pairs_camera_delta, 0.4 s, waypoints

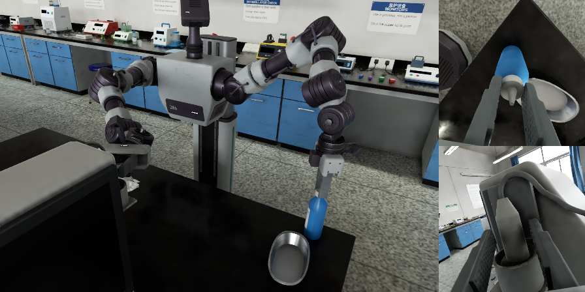R -220 51 620, -1 25 -97, -100 -3 0, 44. L 279 132 869, -2 89 45, -5 45 -89, 27. Camera 653, 3 -89 -45

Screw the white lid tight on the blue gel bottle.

R: position x=+1 y=-22 z=+38 rotation rx=+0.0 ry=+0.1 rz=+0.4 | L: position x=+0 y=+3 z=+3 rotation rx=-1.1 ry=+40.7 rz=+20.7 grip=-26
